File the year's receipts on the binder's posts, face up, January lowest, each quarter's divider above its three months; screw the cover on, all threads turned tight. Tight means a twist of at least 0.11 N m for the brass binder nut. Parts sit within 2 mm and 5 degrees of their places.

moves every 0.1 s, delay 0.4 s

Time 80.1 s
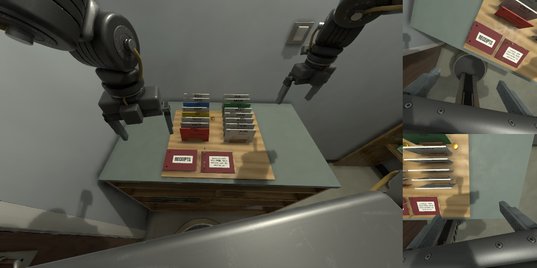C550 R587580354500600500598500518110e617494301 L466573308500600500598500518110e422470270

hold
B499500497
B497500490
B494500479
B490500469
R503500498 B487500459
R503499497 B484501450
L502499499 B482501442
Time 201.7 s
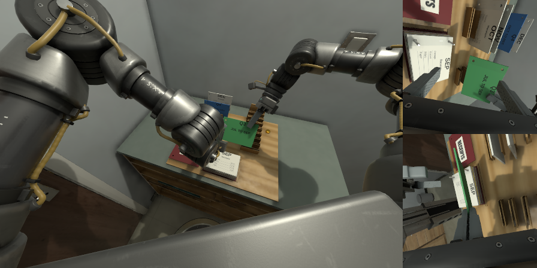C550 R547607342452576456527561575002e621538324 L520609329537570561524429567110e454520312

hold
hold
hold
L501502501500499500500
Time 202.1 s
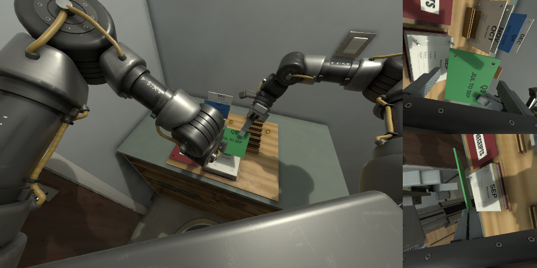C550 R540608334449567447523571567002e620542325 L520609329537570561524430567110e454519312

L502505503
L503509507
L504511511501500500500
L503510510
L502507507
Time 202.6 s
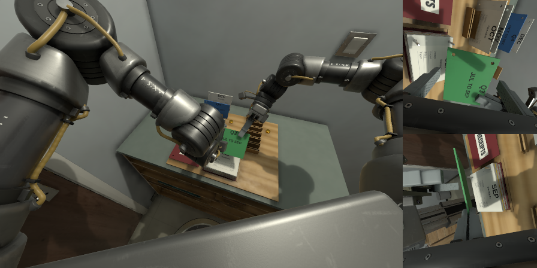C550 R540608334448567447523571567002e620543325 L520609330536570561524430567110e455520312

hold
hold
hold
L500500500500500500487
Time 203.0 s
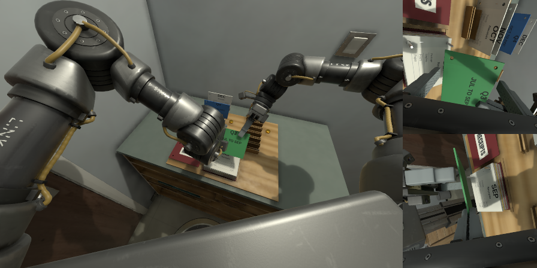C550 R540608334448567447523571567002e620543325 L522613333536570562524429566110e455524313

hold
hold
hold
hold
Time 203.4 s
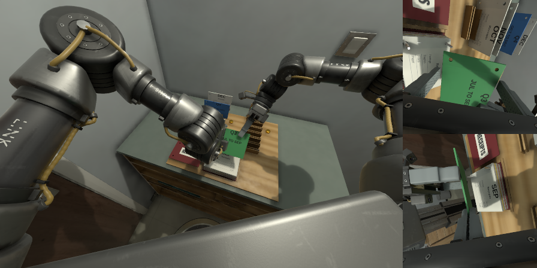C550 R540608334448567447523571567002e620543325 L522614334536570562524429566106e454525314

hold
R499499500500500500518 L499500500500500500490
hold
hold
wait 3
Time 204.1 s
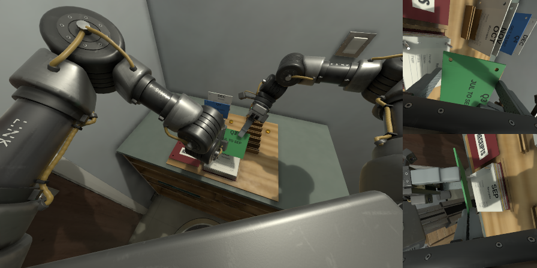C550 R539608334448567447523571567007e620543325 L522614334536570562524429566104e454525314

R501499501
R502495505 L500500499
R501492512502500499500 L500502498497500501500
R499490520505501499500 L499506496492500503500
R495494525510501498500 L497510496487500504500
R489503526515501497500 L496514494483500506500
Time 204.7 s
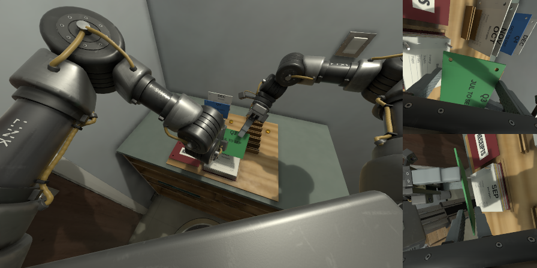C550 R540608334448567447523571567020e620543325 L522614334536570562524429566104e454525314

R485512525519501497500 L496515493481500506500
R483515525520501497500 L497515492481500506500
R483516524520502496500e492497505 L497515492482500506500
R483515524520502496500 L497515493482500507500
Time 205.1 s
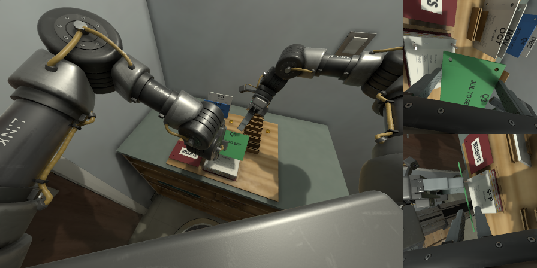C550 R539604341449571452525566571020e617539326 L522617333533577555526437573104e452526315

R483514523520502497500 L496515493481500507500
R483514524520501497500 L496515493481500506500
R483514524519501497500 L497514492482500506500
R484514524519502497500 L498513493483500505500
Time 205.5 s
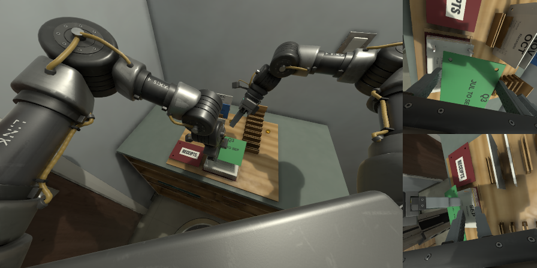C550 R533610351452584473528543585020e613538329 L520623330526591533531460586104e450529316

R486511519516502497500 L498510495488500504500
R491507512511501498500 L499506497493500502500
R495503506507500499500
hold
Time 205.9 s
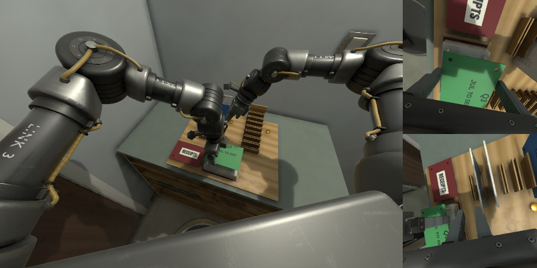C550 R525617362456590501532514594020e608540332 L519630327516599505533490594104e453535317

hold
R500499500
hold
R500500500 L499500500
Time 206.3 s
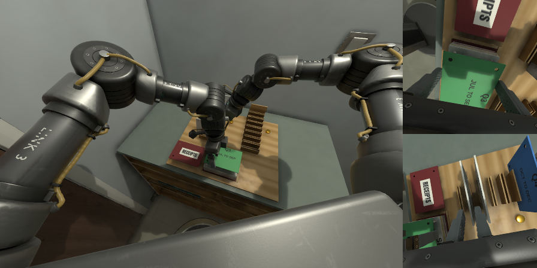C550 R522619367459590515533500594020e605541333 L519632326514599495533500594104e454537317

R500503500 L499501500500500501500
R500506500 L500503500
R500512499 L500508499501500501500
R500517499e497507502 L500513500
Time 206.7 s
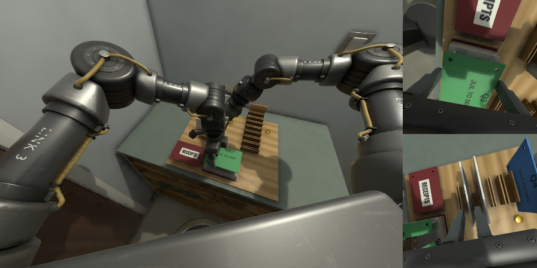C550 R522619367458590515533500594020e605541333 L519632326514599496533499594104e454537317

R500519499 L500516500
R500516500 L500516500
R500511500 L500511500
hold
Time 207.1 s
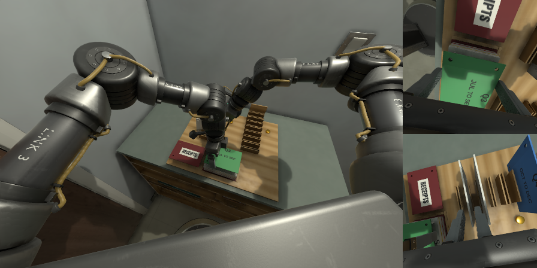C550 R522622367458590515533500594020e605542334 L518633326513599496533499594104e455538317

L500500499
hold
hold
R499500500500500500480 L499500500500500500510
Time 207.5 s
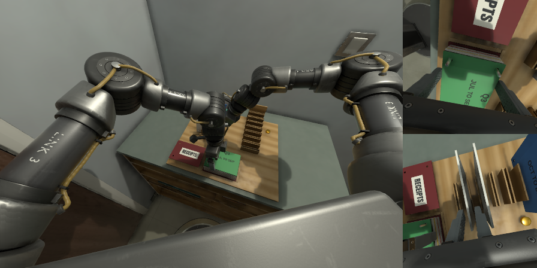C550 R522628367459590515533500594020e605546334 L519639326512599496533499594104e456542317

hold
hold
hold
hold
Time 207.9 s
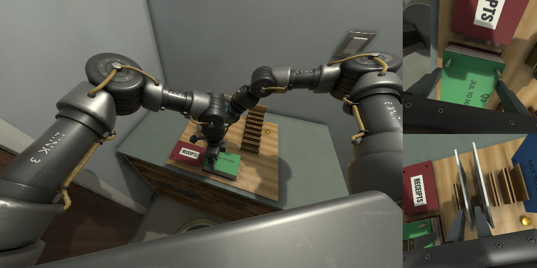C550 R522628367458590515533500594020e605546334 L519640326512599497533499594104e456542317

hold
hold
hold
R500493500 L500488500502500499500
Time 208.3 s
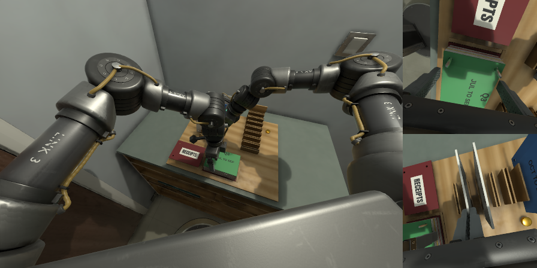C550 R522629367458590515533500594003e604546334 L518640326512599497533499594110e456542317

R500484500 L501476501505500498500
R500468500 L501471502510500496500
R500457499500501500500 L501473503515500495500
R502461496498500500500 L501475503518500493500
R504474491495500501500 L502477503519500493500e493478496
R510487484489500504500e515493491 L502479504519500493500
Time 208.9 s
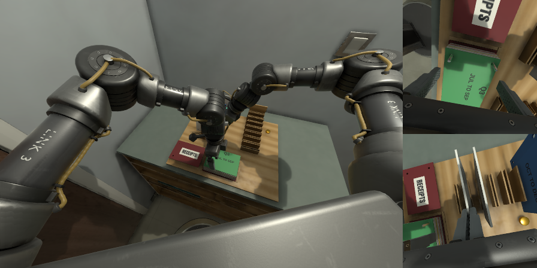C550 R522623367458590514533500594003e605542333 L519632326515599503533492594110e453536316

R514493477484500506500 L503479504519500493500
R518495472482500507500 L503479503519500493500
R517496470481500507500 L502478503519500493500
R517497469481500507500 L501478503518500493500
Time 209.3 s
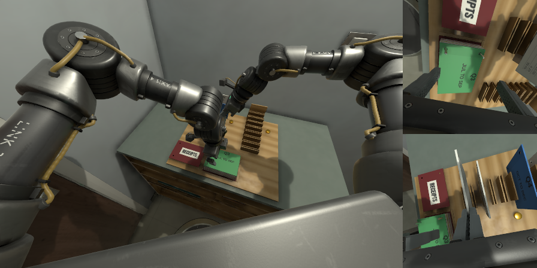C550 R524611364457590508533508594003e609536331 L520623328524593529531465588110e450528315

R516497470481500507500 L501479502517500494500
R517498470480500507500 L501485502513500496500
R517498470480500507500 L501491501508500497500
R517498470481500507500 L500496501
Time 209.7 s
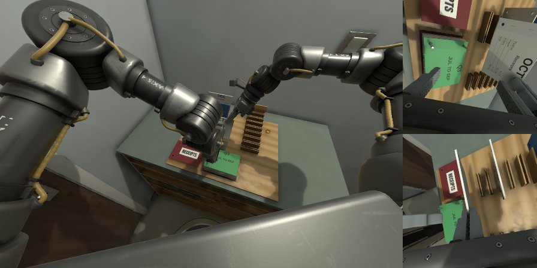C550 R530609354449585488532531590003e615538327 L520615329532581549527443577110e451523314

R515498472483500506500e515509487
R511499479487500505500e511506490
R506499486492499503500
R503500493496499501500 L500500499501500500500
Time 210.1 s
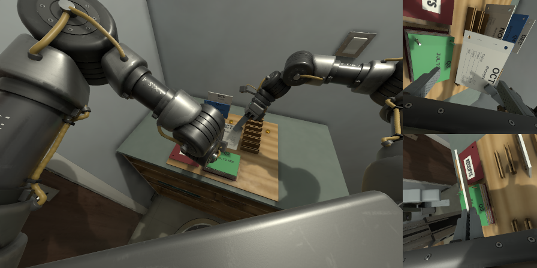C550 R537608341441574467528557577003e623543322 L520610329536570561523430567110e454520312

hold
L500500500
hold
hold
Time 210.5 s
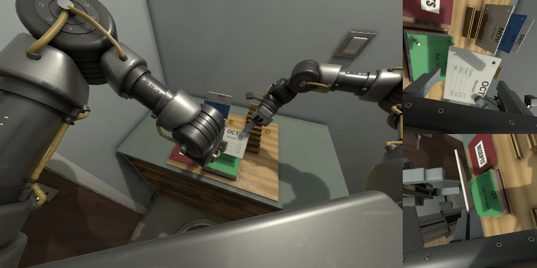C550 R541608333438564455523570567003e629546318 L520609329536570561523429567110e455520312

L500501501499500500500
L501504504
L503509508
L504513510
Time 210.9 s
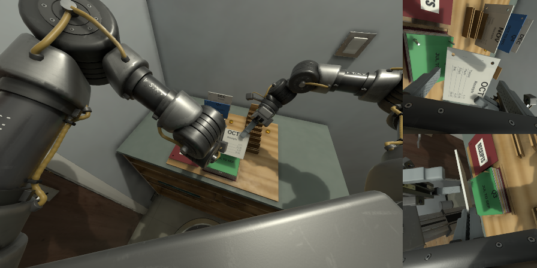C550 R541608333438564455524571567003e628546318 L520609329536570562523429567110e455520312

L504511509
L502507507
hold
hold
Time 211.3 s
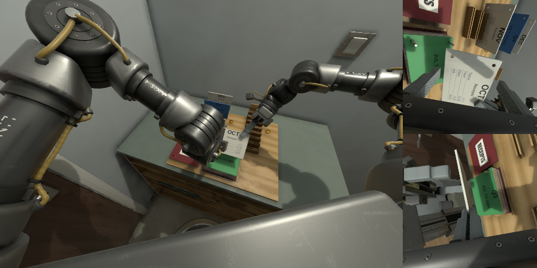C550 R541608333438564455524571567003e629546318 L522613332536570561523430567110e454523313

hold
L500499500500500500487
hold
L500500500
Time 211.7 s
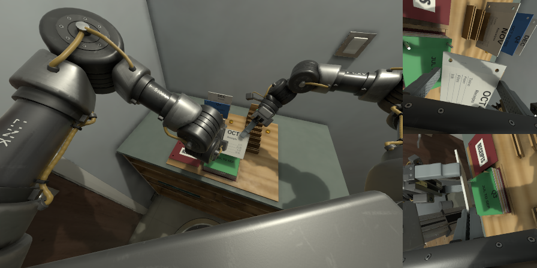C550 R541608333438564455524571567003e629546318 L522615334536570561523430567110e453526314

hold
hold
hold
hold
L500500500500499500490
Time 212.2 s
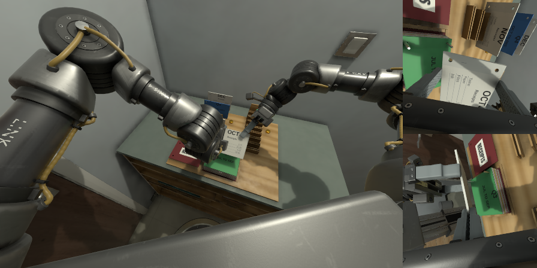C550 R541608333438564455524571567003e629546318 L522614334536570561523430567104e453526314

hold
hold
R499499500500501501517 L500500500500500500500
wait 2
R500500500
